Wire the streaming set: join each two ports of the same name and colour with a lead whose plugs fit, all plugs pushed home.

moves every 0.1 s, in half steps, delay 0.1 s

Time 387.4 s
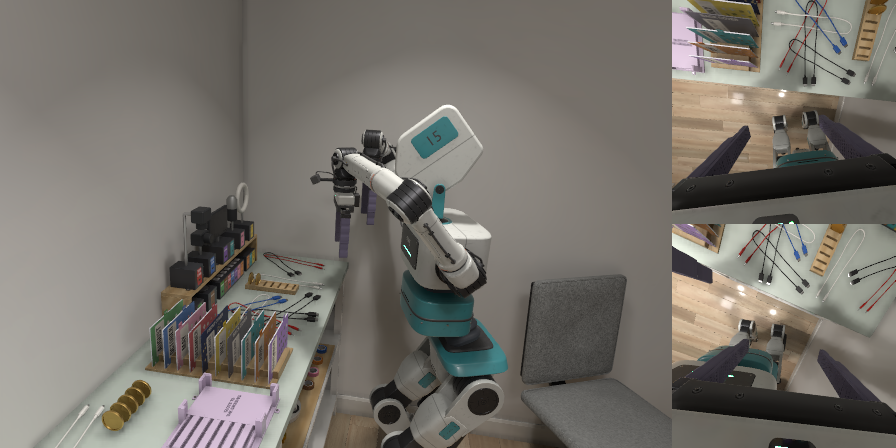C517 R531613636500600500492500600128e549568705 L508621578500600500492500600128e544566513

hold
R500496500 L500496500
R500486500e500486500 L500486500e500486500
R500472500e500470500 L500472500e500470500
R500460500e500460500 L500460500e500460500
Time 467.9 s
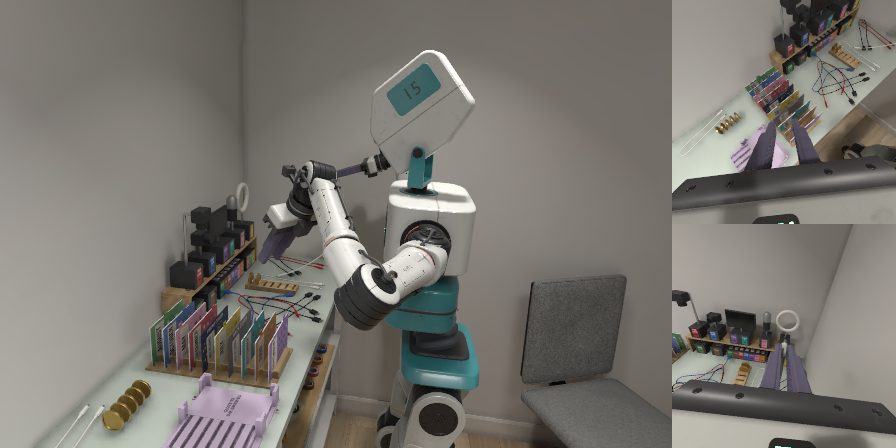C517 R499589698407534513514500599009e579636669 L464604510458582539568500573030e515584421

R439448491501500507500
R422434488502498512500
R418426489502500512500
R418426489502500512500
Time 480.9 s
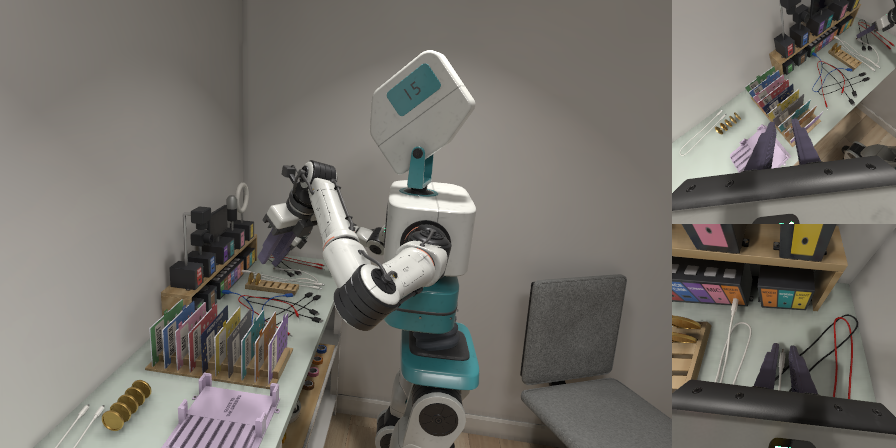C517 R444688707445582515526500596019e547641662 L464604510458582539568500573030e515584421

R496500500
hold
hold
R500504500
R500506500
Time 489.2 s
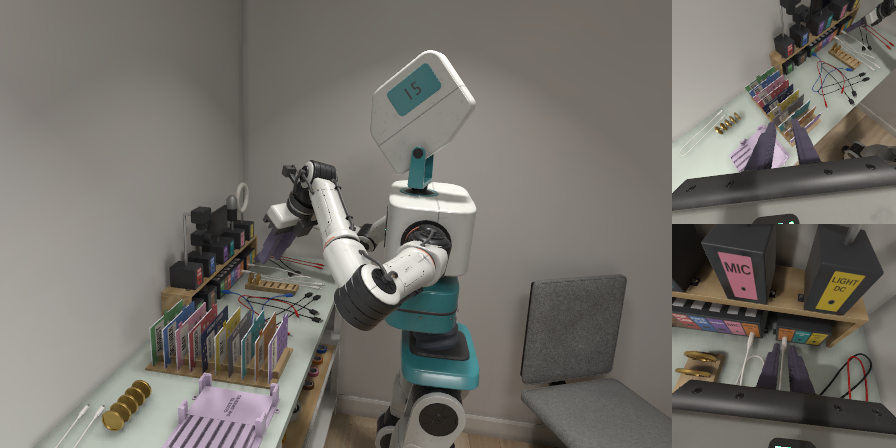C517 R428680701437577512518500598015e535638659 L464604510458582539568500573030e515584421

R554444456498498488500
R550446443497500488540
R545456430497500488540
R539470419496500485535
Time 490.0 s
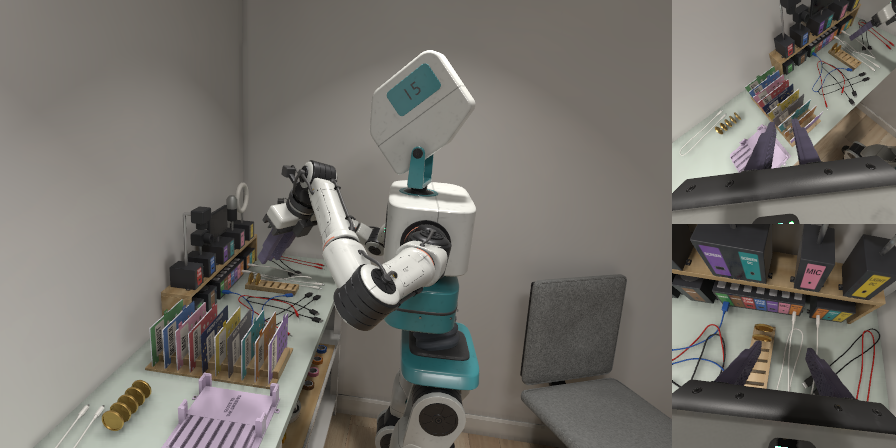C517 R446666672451587509517499598082e545642661 L464604510458582539568500573030e515584421

R509566443496500489500
R503572462498500490500
R501560478
R502542490499500497500
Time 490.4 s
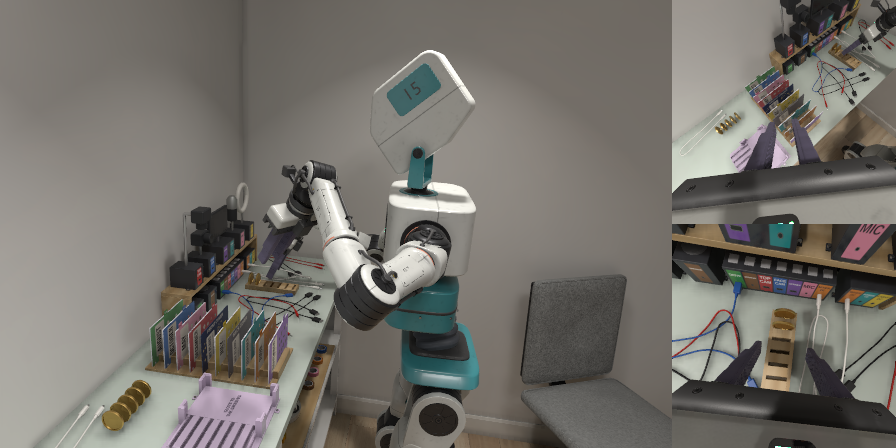C517 R448680661458590508518499598082e545646655 L464604510458582539568500573030e515584421

R502522496
hold
hold
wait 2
R501508503500498500500
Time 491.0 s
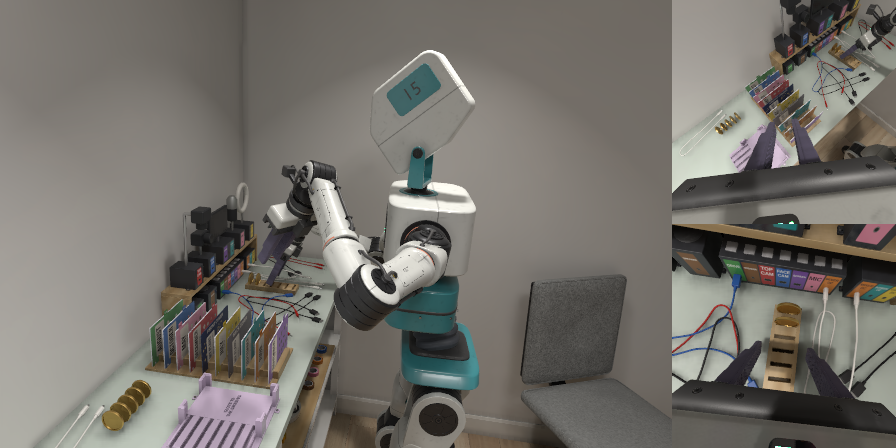C517 R448684660459591508518500598082e546648654 L464604510458582539568500573030e515584421

R501518503
R502526501
R501530498
R500528500
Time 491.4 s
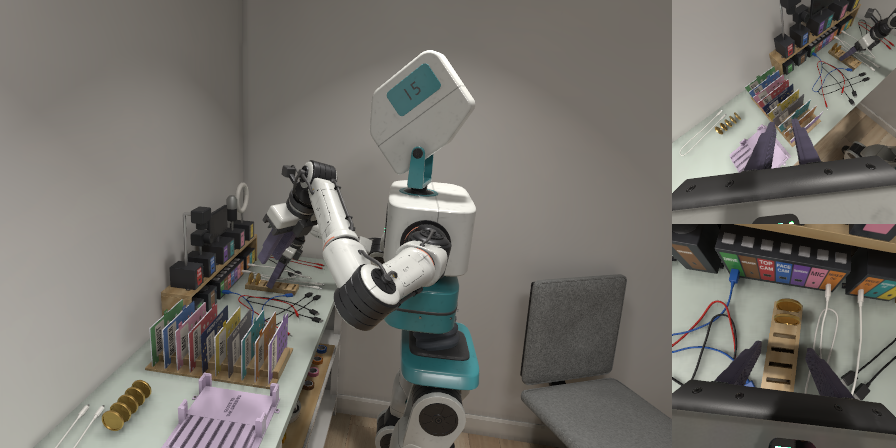C517 R448689660459591507517500599082e547649654 L464604510458582539568500573030e515584421

R500520500
R500512500
hold
hold
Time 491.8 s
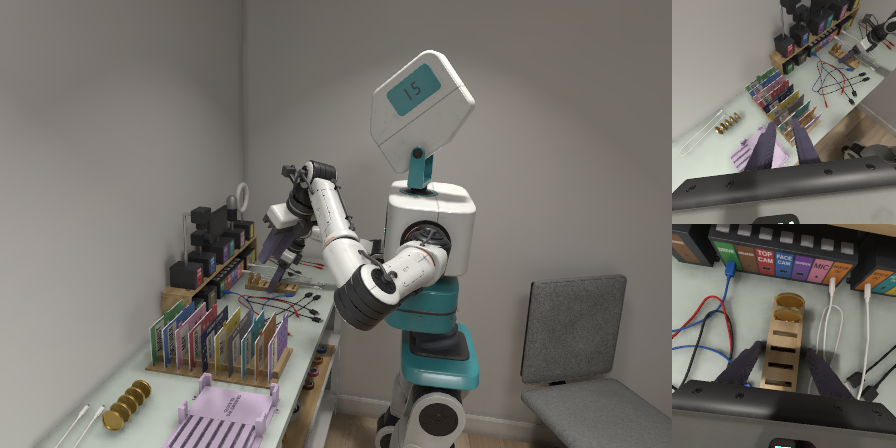C517 R448693660459591507517500599082e548650653 L464604510458582539568500573030e515584421

hold
R499500497499500502496
hold
R503500499500498500500
R509498499500496500496
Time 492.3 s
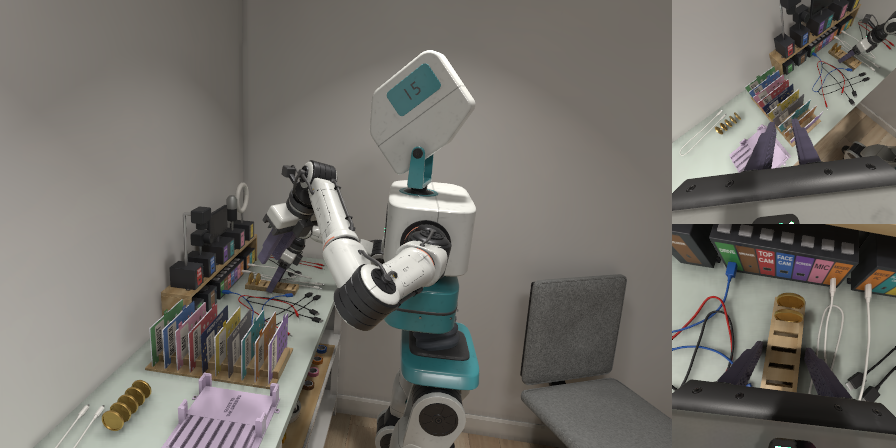C517 R448693660458591507516500599078e549650653 L464604510458582539568500573030e515584421

R514498502500492500500
R518500503500490500496
R520500504500488500500
R520500504500488500496
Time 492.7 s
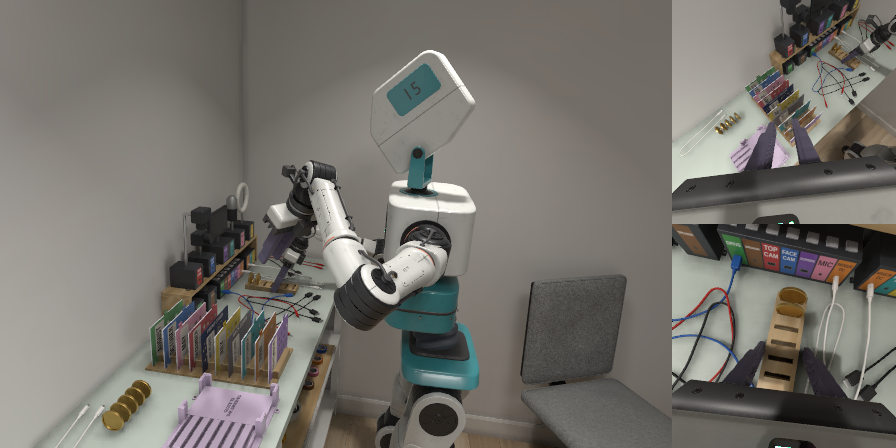C517 R451692660458590504510500599070e552650654 L464604510458582539568500573030e515584421

R522500505500488500500
R523500503500486500496
R520500504500486500500
R520500504500488500496
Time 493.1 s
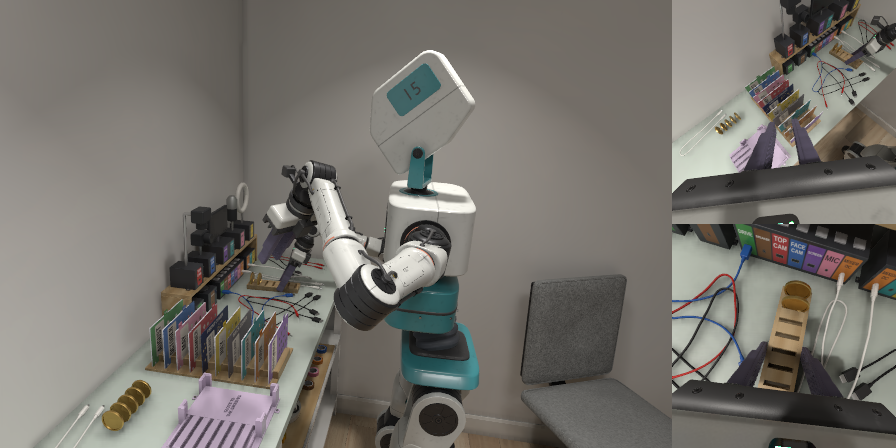C517 R456692661457590500499500600063e558648658 L464604510458582539568500573030e515584421

R516500503498492499500
R511500500499494497496
hold
R501500498500500500496
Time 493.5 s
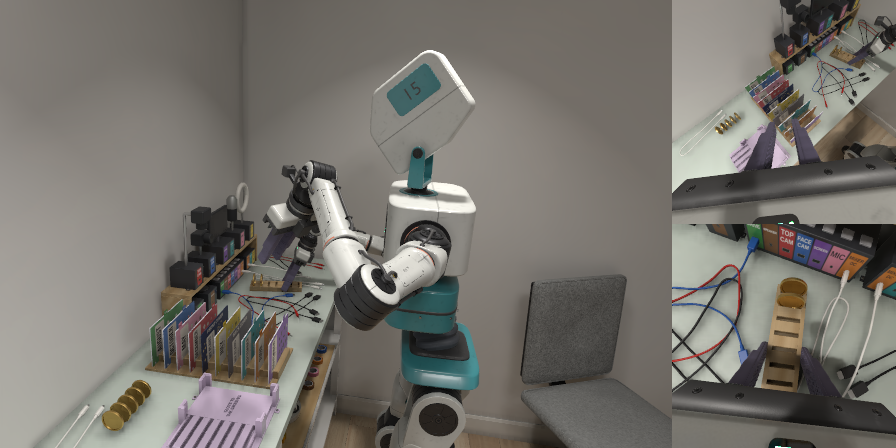C517 R459692662458591497494500600060e560648659 L464604510458582539568500573030e515584421

hold
R500500500
hold
R500500500500500500522
R500502500
R499500502
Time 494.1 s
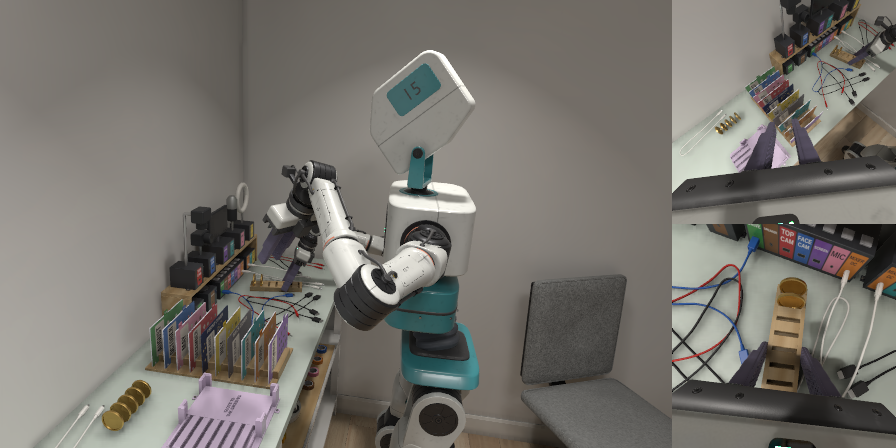C517 R459692662458591497495500600060e560648659 L464604510458582539568500573030e515584421

R499486502
R500466500
R500444500e488490508
R500432500
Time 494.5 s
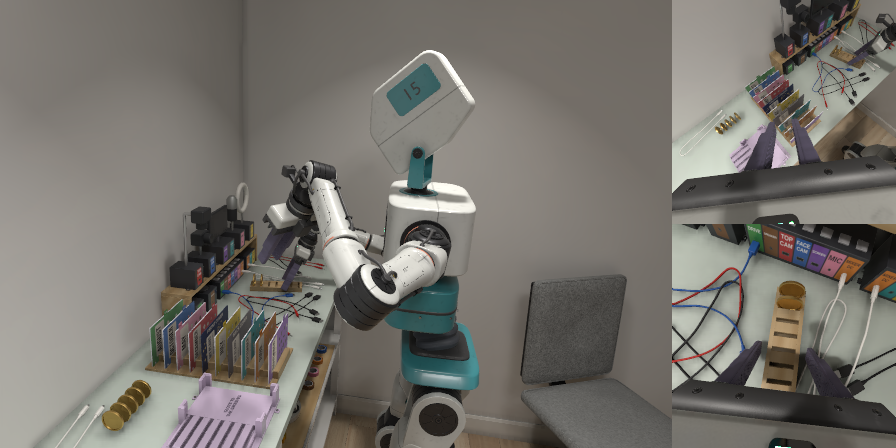C517 R459689662458591497495501600082e560647660 L464604510458582539568500573030e515584421

R500438500
R500454500
R500478500
hold
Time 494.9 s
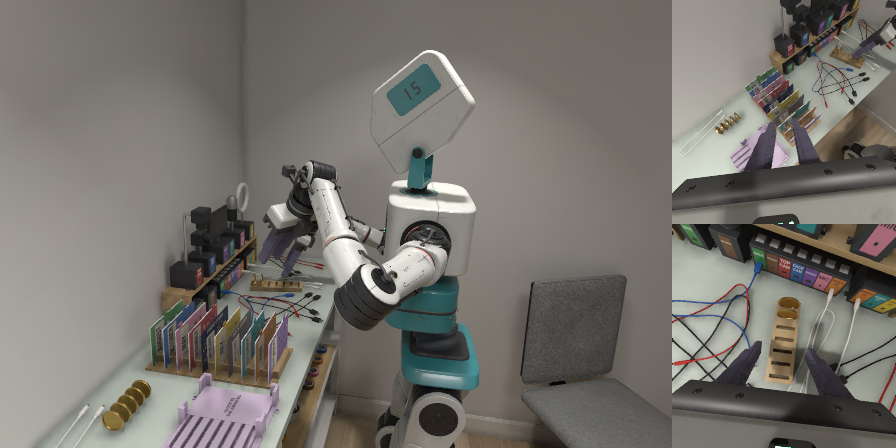C517 R459675662458590497495500600082e556644662 L464604510458582539568500573030e515584421

R500500500
hold
R500502500500500500497
R494512499
R487522499
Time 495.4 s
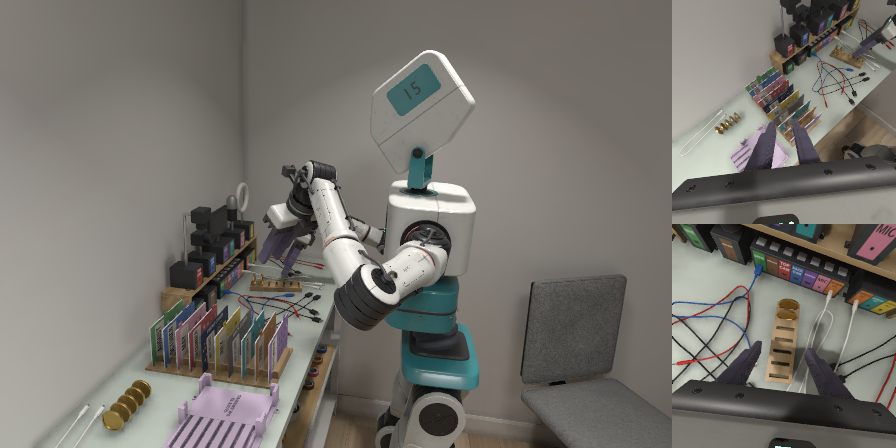C517 R458676662458591497495501600079e556644662 L464604510458582539568500573030e515584421

R478532499502500501497
R475540498
R477542497
R485538500500498500500
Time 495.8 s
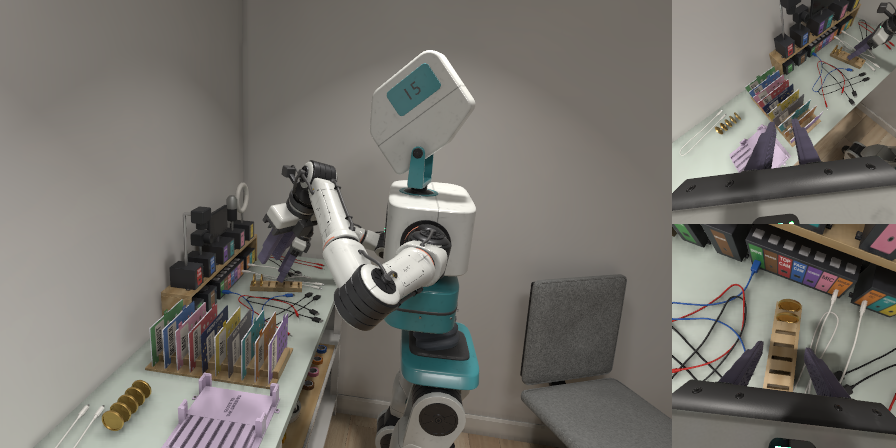C517 R454683661458591498495500600076e554645660 L464604510458582539568500573030e515584421

R492536499
R497532501
R502526501
R500518500
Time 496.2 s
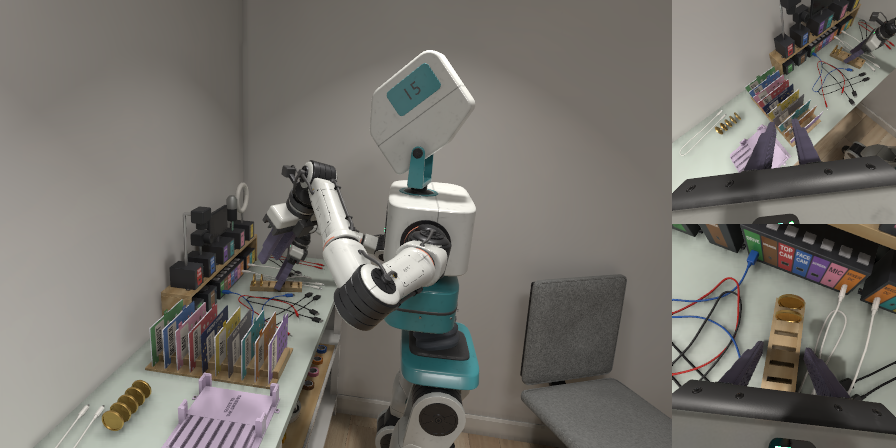C517 R452691661458591497494500600076e553647658 L464604510458582539568500573030e515584421

hold
hold
hold
R501500498500502500496
hold
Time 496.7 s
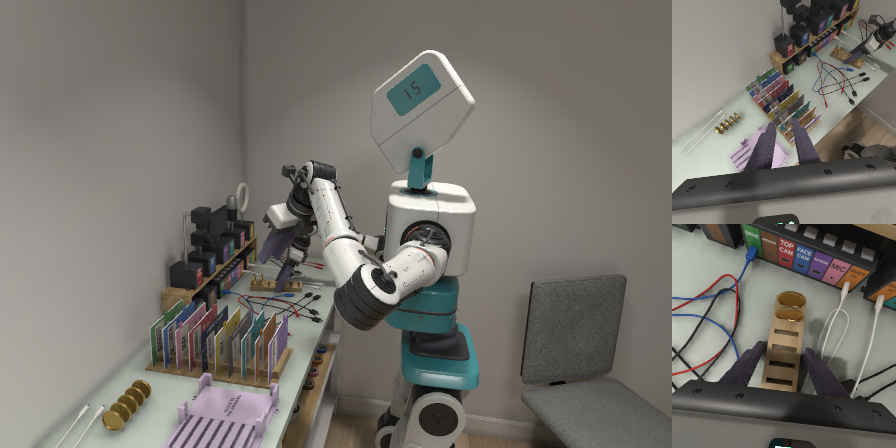C517 R452692661458591498494500600076e554647658 L464604510458582539568500573030e515584421

R501502498500502500500
hold
R500500500500500500496
hold
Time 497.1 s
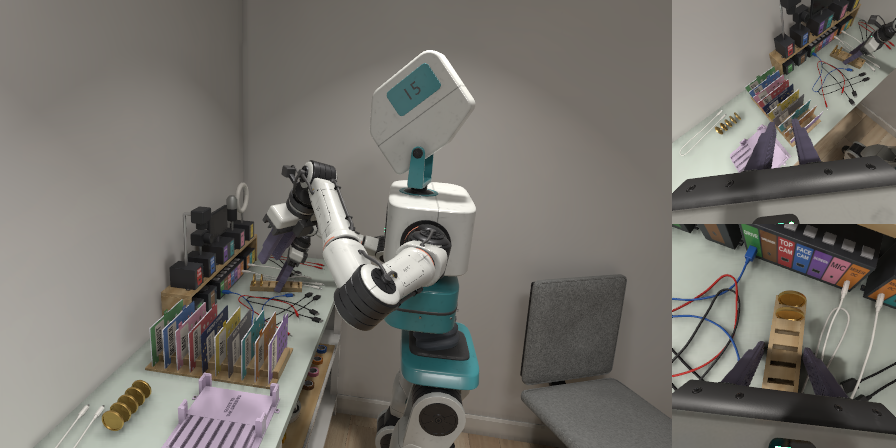C517 R452693661458591498495500600072e554648657 L464604510458582539568500573030e515584421

R499500502500500500496
hold
R500500500500500500496
hold
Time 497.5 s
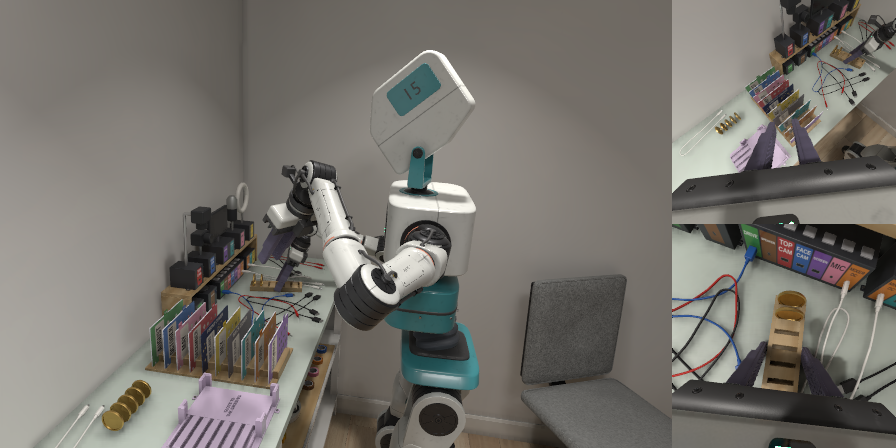C517 R452693661458591498495500600064e554648657 L464604510458582539568500573030e515584421

R500500500500500500496
R503500499
R504500500
R510500502
R516500503
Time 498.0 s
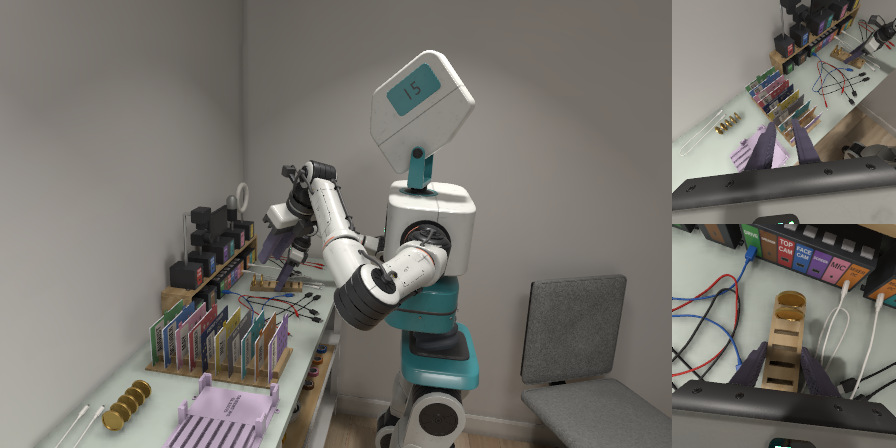C517 R453693661458591498495500600060e554648657 L464604510458582539568500573030e515584421

R523498503
R524498504
R523498503
R518500503
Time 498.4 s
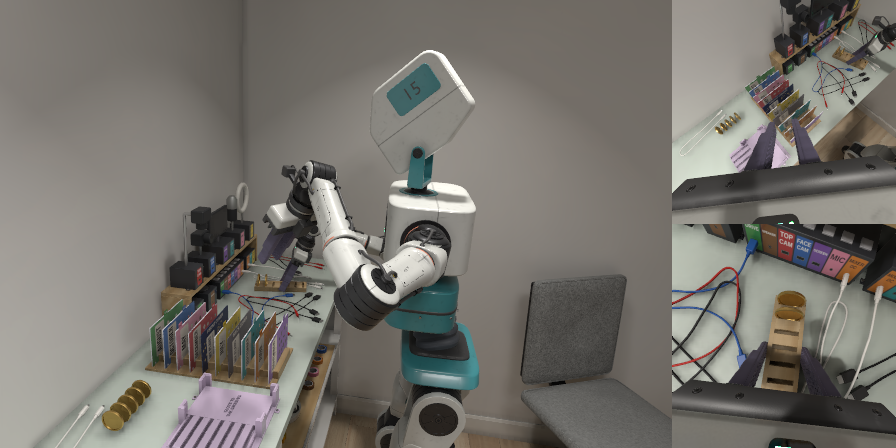C517 R457693662458591498495500600060e559648659 L464604510458582539568500573030e515584421

R512498503
hold
hold
hold
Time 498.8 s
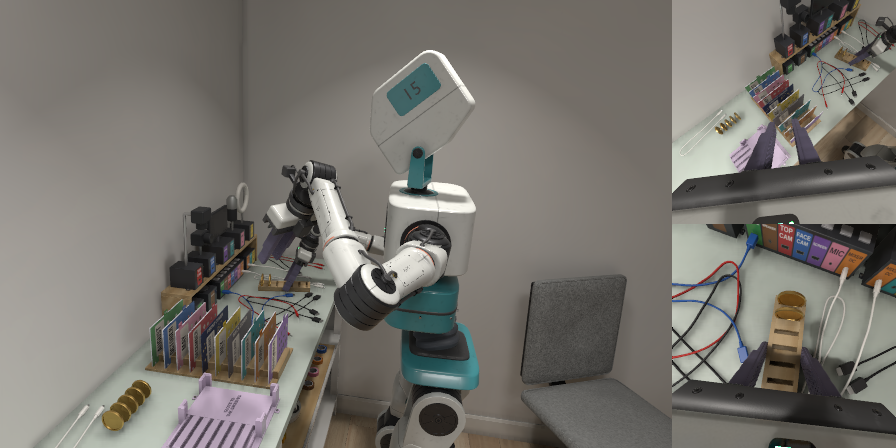C517 R460692662458591498495500600060e562647659 L464604510458582539568500573030e515584421

R498500499500500500511
R497498501
R500486500
R504472500
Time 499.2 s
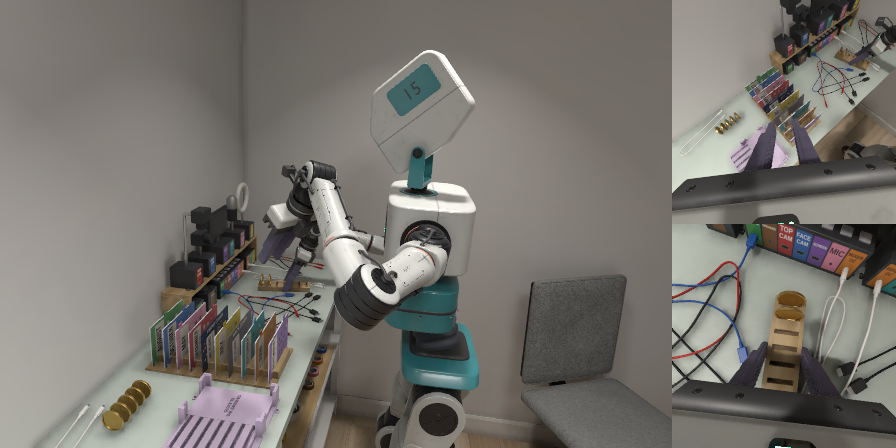C517 R460692662458591498495500600060e561647660 L464604510458582539568500573030e515584421

R507458499
R507452499
R507448499
R507448499
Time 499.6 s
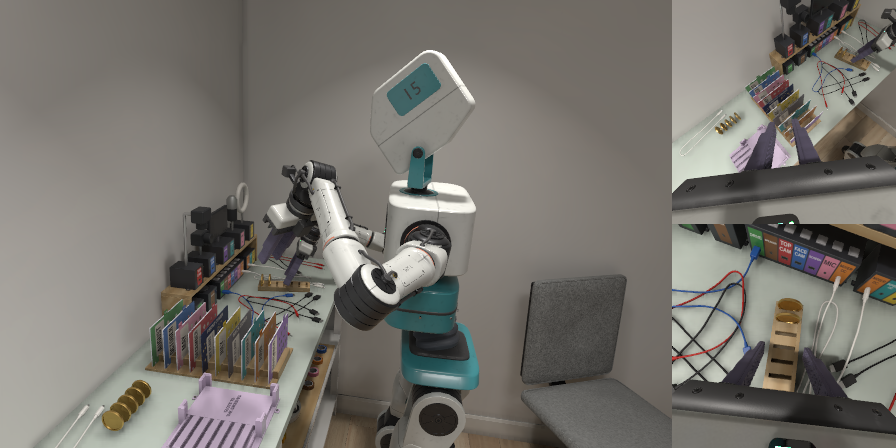C517 R461684662458591498495500600071e561645661 L464604510458582539568500573030e515584421

R504456500
R503468499
R503484499
hold
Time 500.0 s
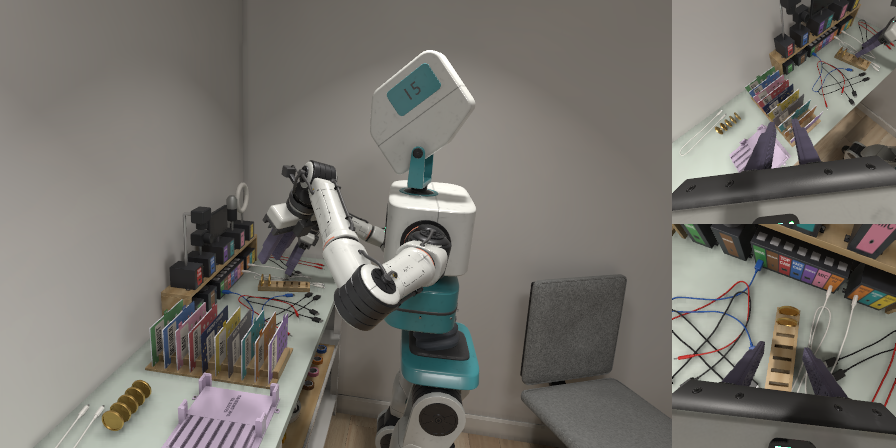C517 R462675662458591498495500600071e560643664 L464604510458582539568500573030e515584421

hold
hold
Re501490509
Re510466533
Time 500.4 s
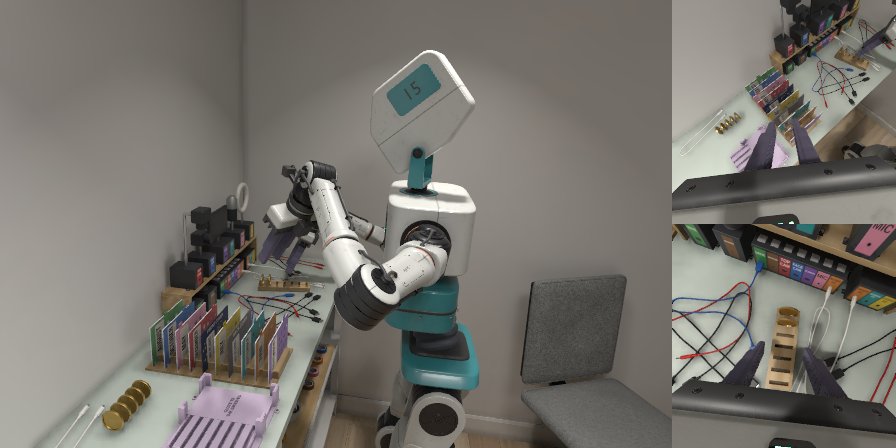C517 R462674662458591498495500600071e559642664 L464604510458582539568500573030e515584421

R500498500500498500500e514446548
R500498500e514436548
Re512434542
Re509434539
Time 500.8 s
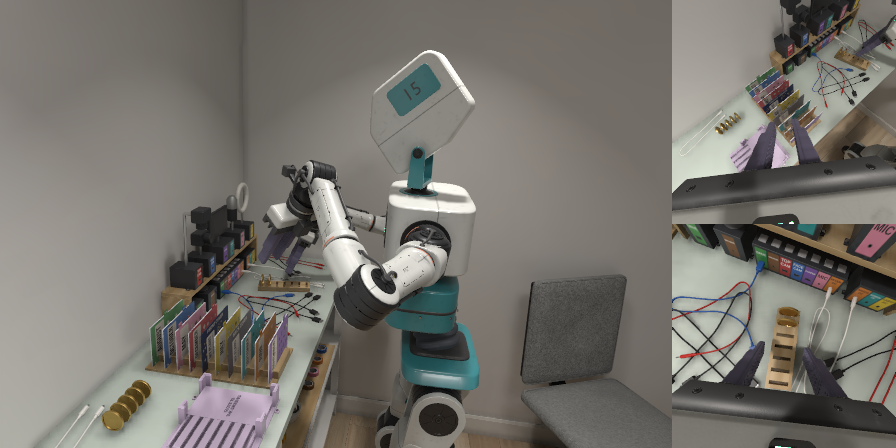C517 R462674662458591498494499600071e562632673 L464604510458582539568500573030e515584421

Re506436533
Re503440528
Re501444522
Re499450517
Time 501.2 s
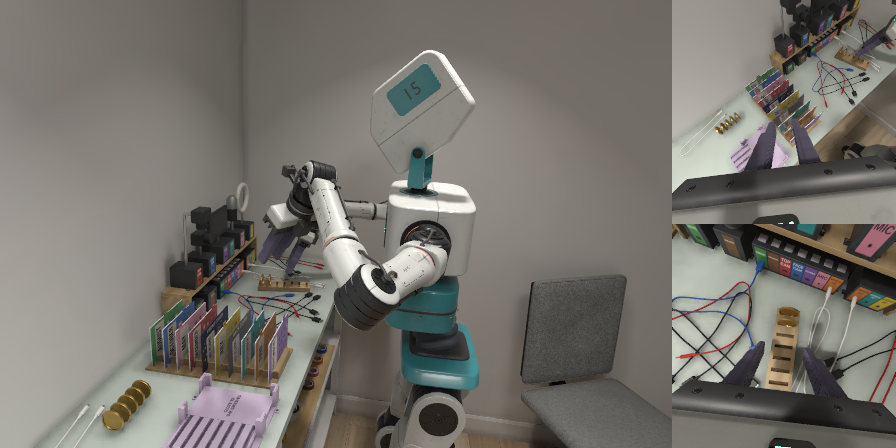C517 R462674662458591498494499600071e563618680 L464604510458582539568500573030e515584421

R500500500500500500500e496454514
Re497460512
Re496464509
Re495466507
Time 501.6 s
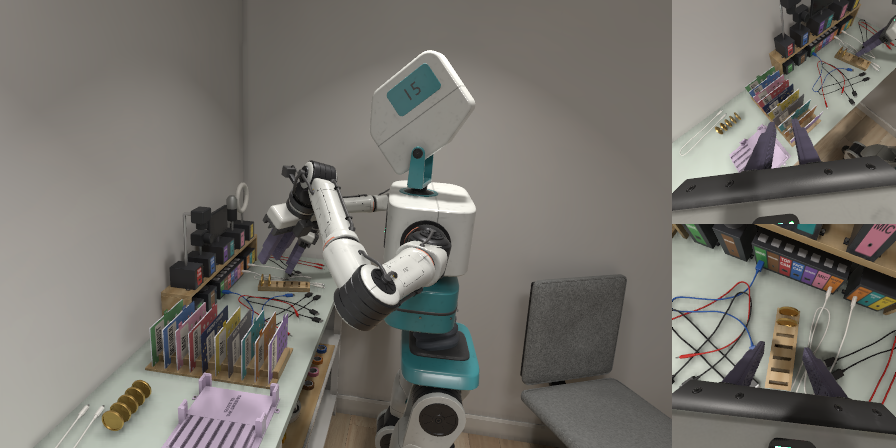C517 R462674662458591498494499600071e562606684 L464604510458582539568500573030e515584421

Re496472505
Re498478504
Re498478504
Re498478504
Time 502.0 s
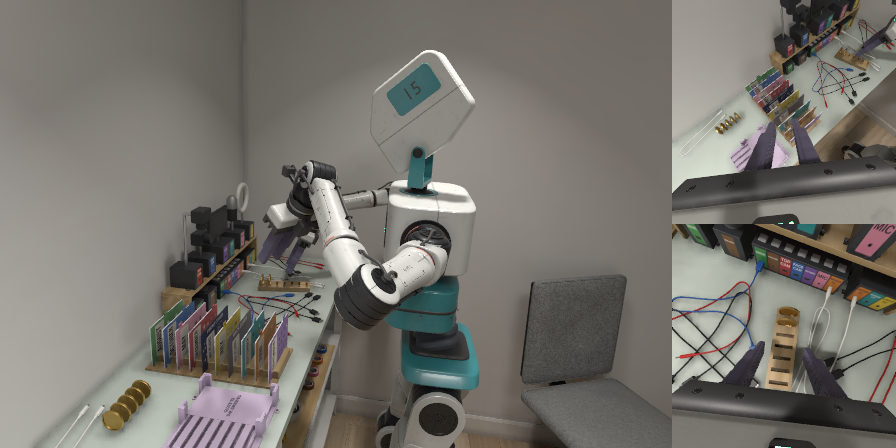C517 R462674662458591498494500600071e562602684 L464604510458582539568500573030e515584421

Re497478503
R500500500e495478502
Re495478502
Re493480501
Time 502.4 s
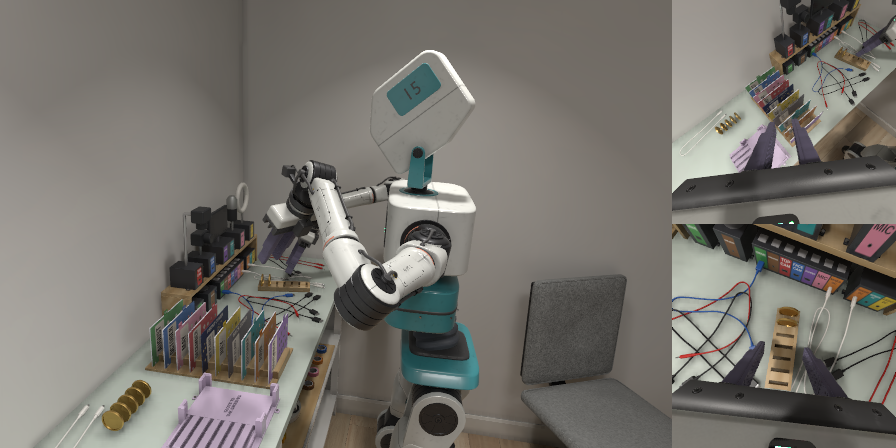C517 R462674662458591498494500600071e561597685 L464604510458582539568500573030e515584421

hold
hold
Re499490502
hold
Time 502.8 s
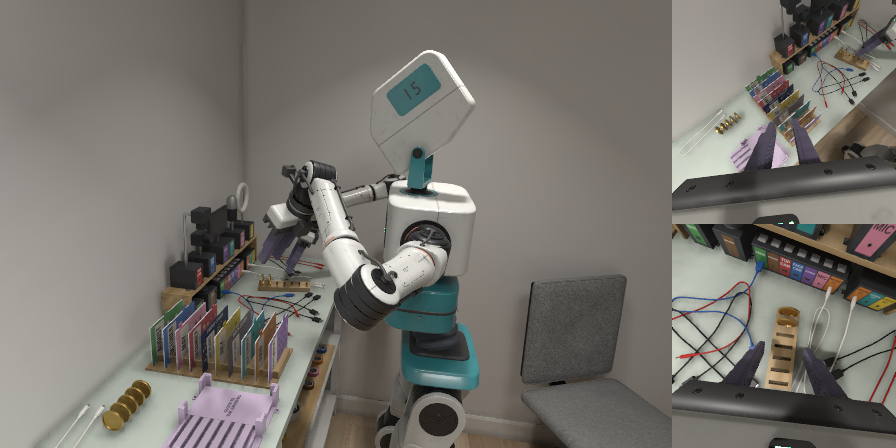C517 R462674662458591498494500600071e560594685 L464604510458582539568500573030e515584421

hold
hold
R500500500500506500500
R499498497499514497494
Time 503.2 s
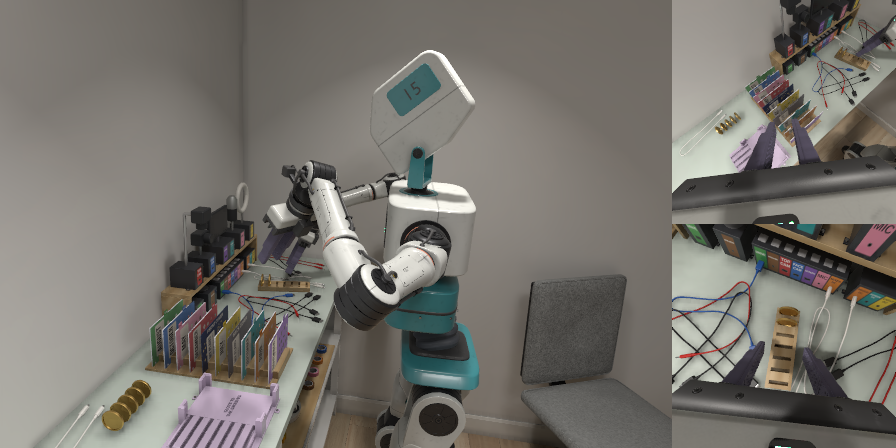C517 R462674662458591499496500600071e560593685 L464604510458582539568500573030e515584421

R499498493500522496500
R499498491501528494487
R500498489499532493500
R500496489499534493486
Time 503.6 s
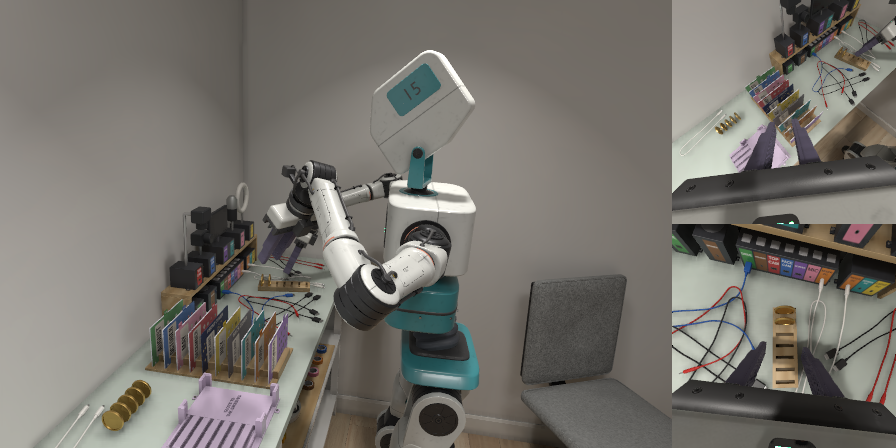C517 R462673660462592505513500599057e557594684 L464604510458582539568500573030e515584421

R498498488499534493500
R499498487498534495493
R499498487498536495500
R501500487498536495493
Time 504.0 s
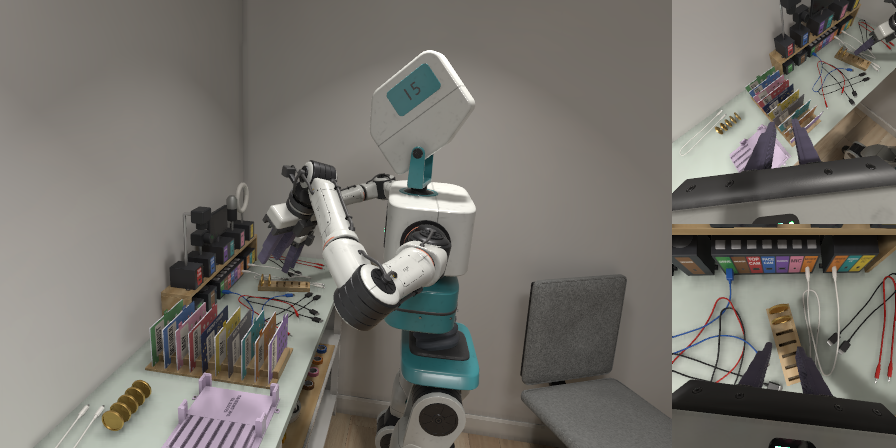C517 R462673658469594513539500592044e550594683 L464604510458582539568500573030e515584421

R498500488498534495500
R499500487497534497496
R499502487497536497500
R501502487499536497500
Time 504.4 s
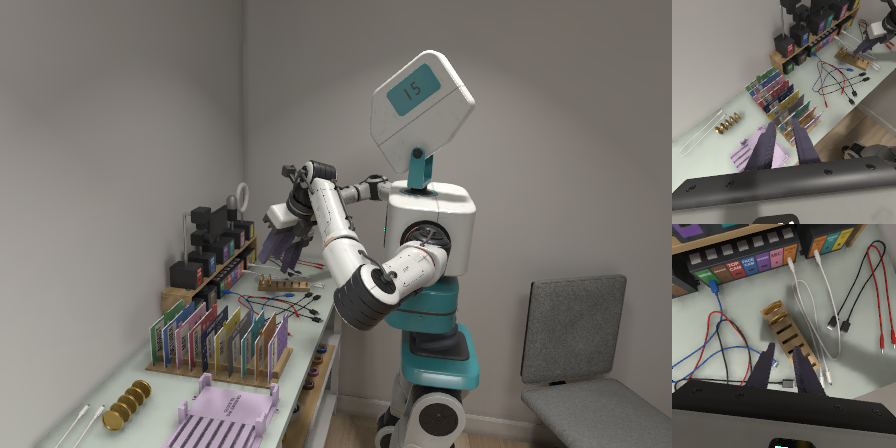C517 R462673655476595519562500579033e542595681 L464604510458582539568500573030e515584421

R499502487498534499500
R499504487498534499500
R499504487500534500500
R499504487502534501500e471498486
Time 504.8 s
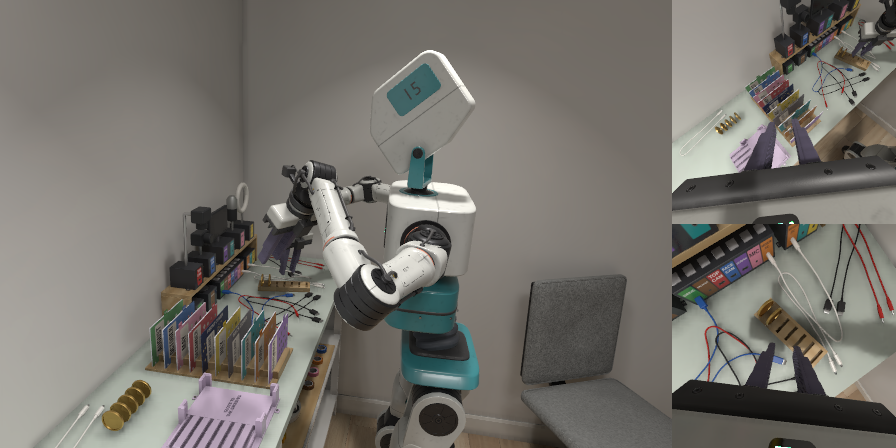C517 R462674652483596523581500559033e536597678 L464604510458582539568500573030e515584421

R498506488502536501500
R498506488502536501500
R500508489504534502500
R500508489504534502500
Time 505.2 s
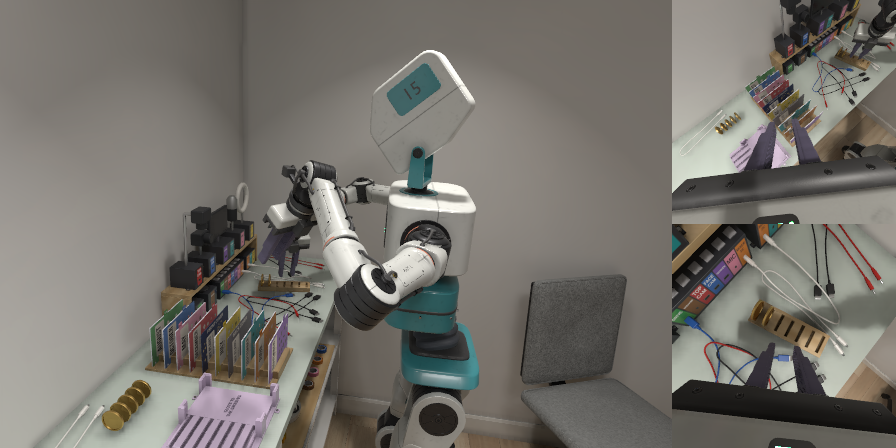C517 R462675649490595530595500532033e528598673 L464604510458582539568500573030e515584421

R501510492506534501500
R501510492506534501500
R501510492508534501500
R501510492508534501500
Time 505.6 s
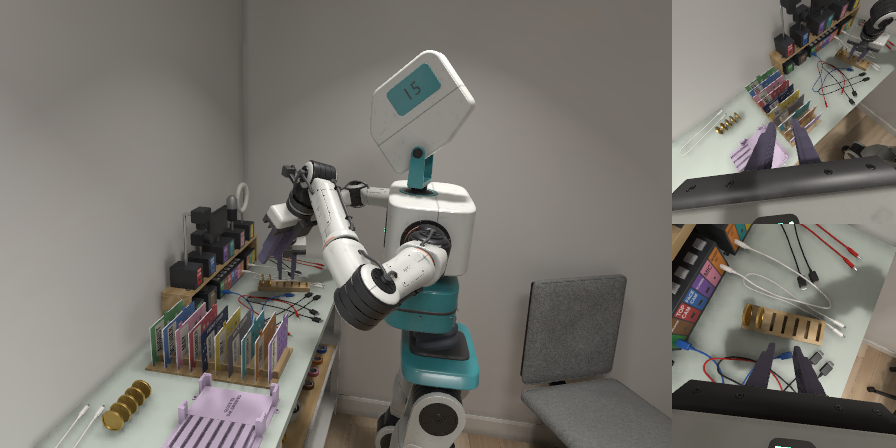C517 R462677647497594535600500509033e523600669 L464604510458582539568500573030e515584421

R501512492509534499500
R502512494509534499500
R503512497509534499500e472506473
R503512497510532498500
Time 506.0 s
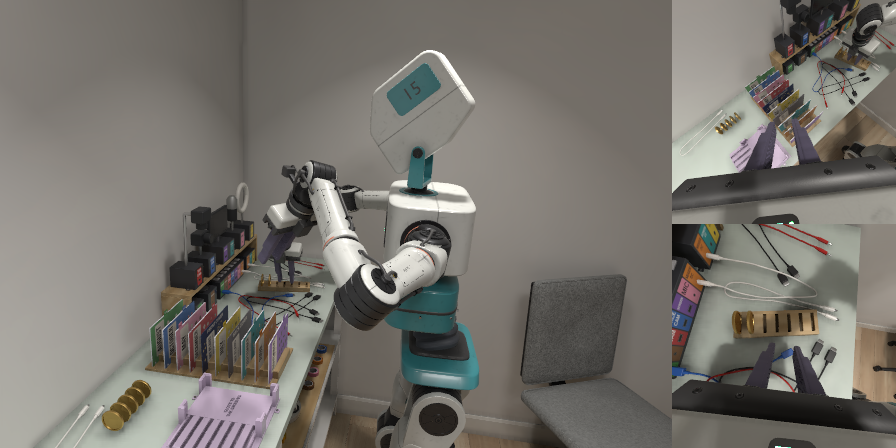C517 R462680646507591541598500483033e517603664 L464604510458582539568500573030e515584421

R503512497512532497500
R504514495511532496500
R506512496511532496500
R505512498511532496500
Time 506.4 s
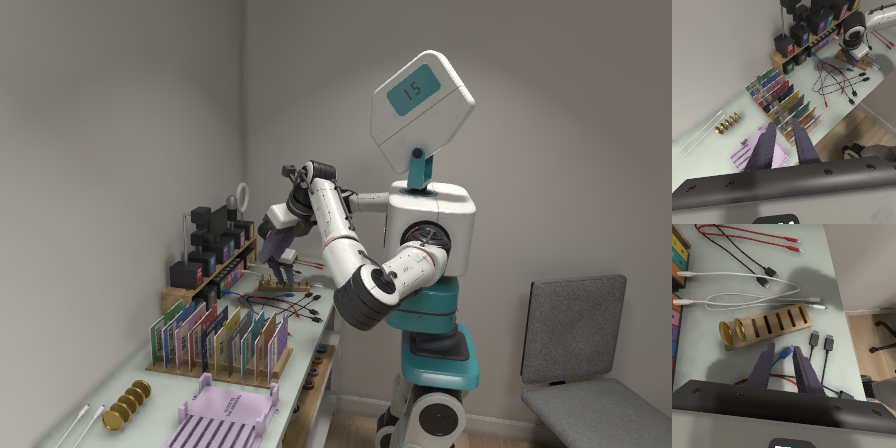C517 R463682645521587544591499459033e511605656 L464604510458582539568500573030e515584421

R503516497511532496500
R503520497509528495500
R503518497506520496500
R503516499503512497500
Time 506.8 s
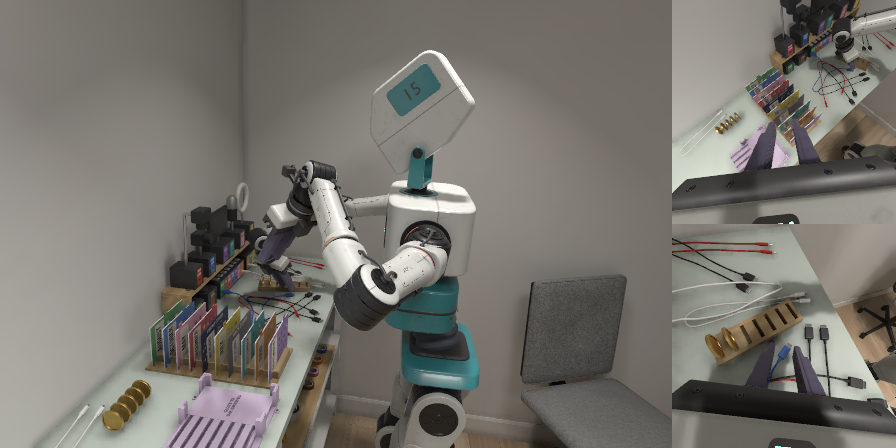C517 R464686644535583544578500438033e505610647 L463604510458582539568500573030e515584421

R502510501
hold
hold
hold
R500504500502498501500
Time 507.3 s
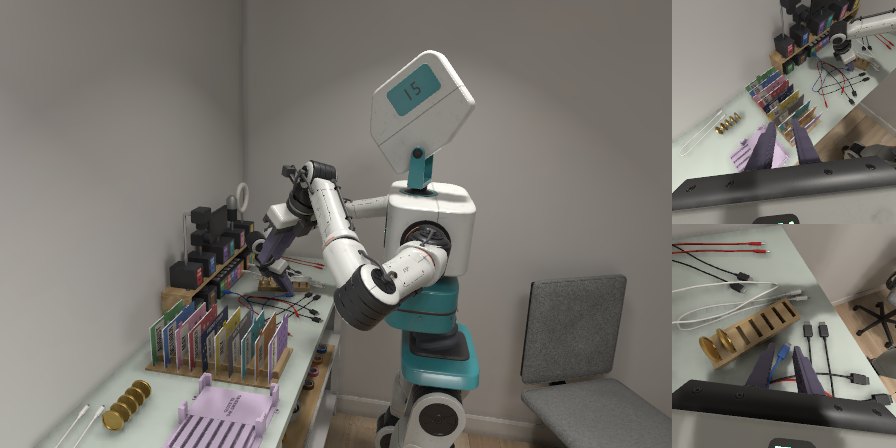C517 R465688645537582544577499436033e505611646 L464604510458582539568500573030e515584421

R500506500502496501500
R501508498500494500500
R502508501
R502508501500496500500
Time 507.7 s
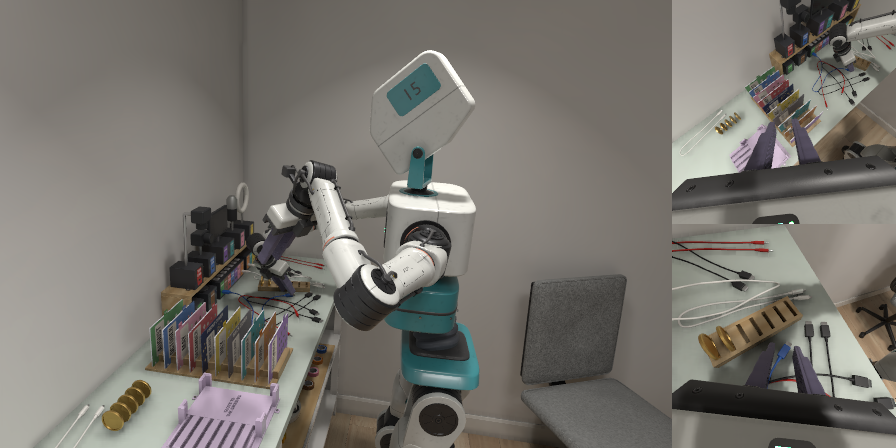C517 R465689645535582545579500439033e505612646 L464604510458582539568500573030e515584421

R502508501500494500500
R503506499
R502506501
R500508500
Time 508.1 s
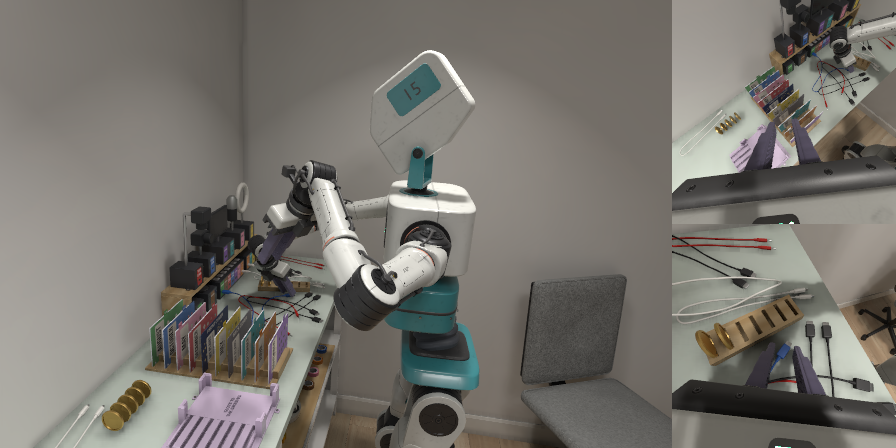C517 R465691645534582546581500441033e506612646 L464604510458582539568500573030e515584421

R500508500
R500506500
R500506500
R500506500
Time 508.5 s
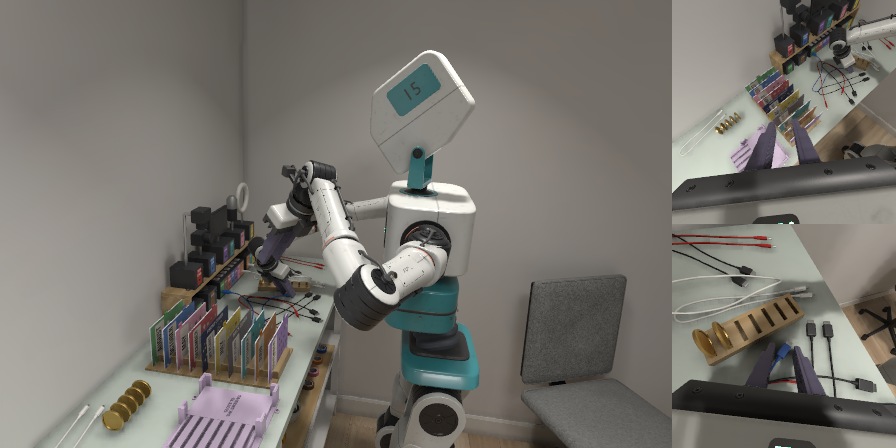C517 R465692645534582546581500441033e506613646 L464604510458582539568500573030e515584421

R498506499
R498508499
R500508500
R500500500
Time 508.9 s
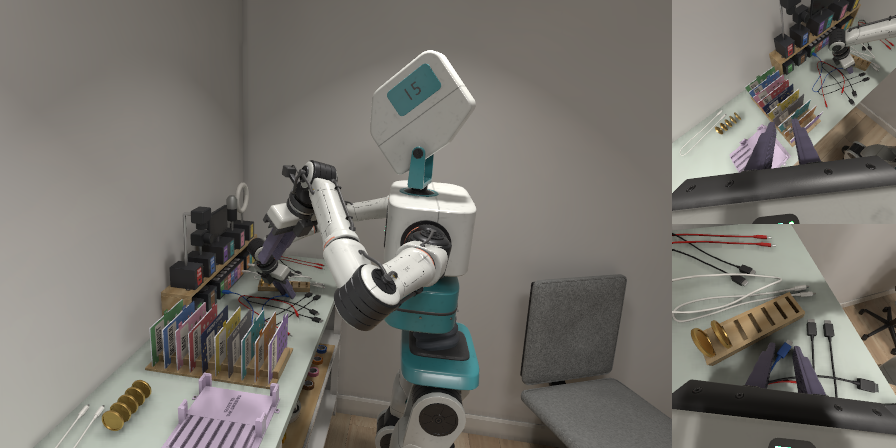C517 R465693645534582547581500441033e505613645 L464604510458582539568500573030e515584421

hold
hold
hold
hold
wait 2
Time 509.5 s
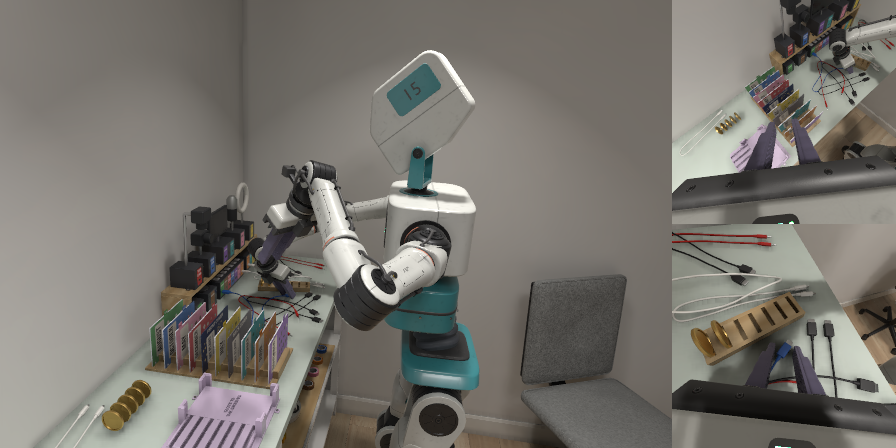C517 R465693645534582546581500441033e506613645 L464604510458582539568500573030e515584421

R500500500499500502467
hold
hold
hold
hold
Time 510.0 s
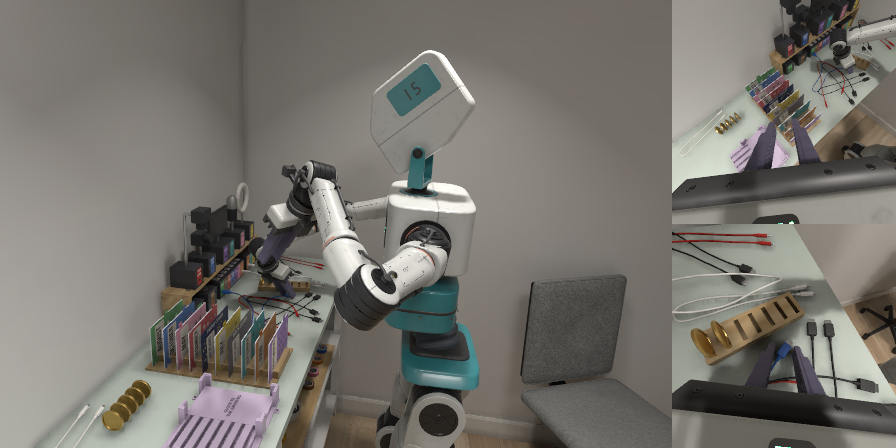C517 R465693645533582546581500441030e506613646 L464604510458582539568500573030e515584421

hold
R500498500
R499490502
R497478501500498500500
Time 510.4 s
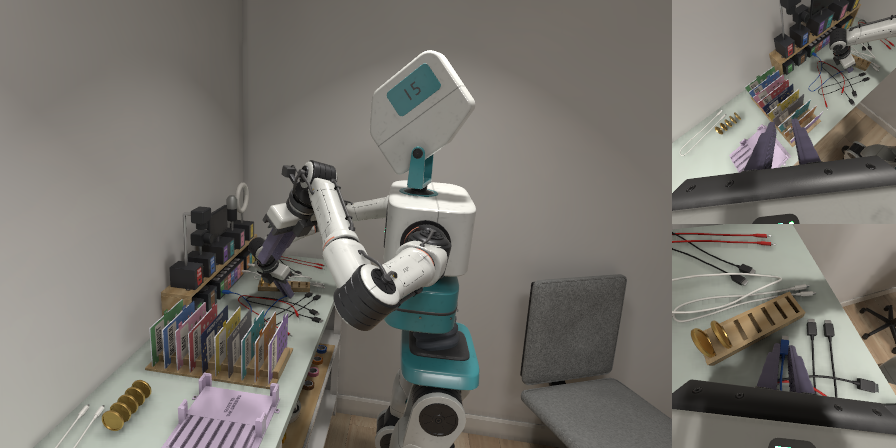C517 R465693645533582546581500441015e506613646 L464604510458582539568500573030e515584421

R491464501497490501500
R482456501497482503500
R475462502494476504500
R471474501492470503500
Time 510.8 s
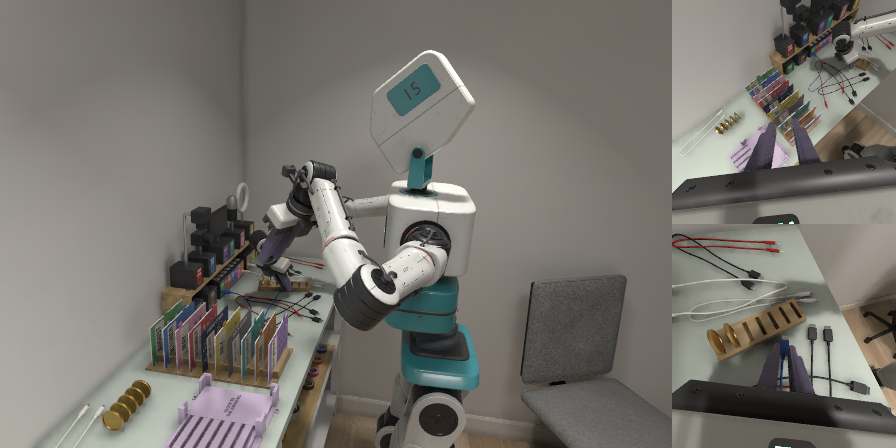C517 R463686645529583547585501447015e506609649 L464604510458582539568500573030e515584421

R468480499490466502500
R467484495490464502500
R467488495492464503500
R466488492492464503500e507482514
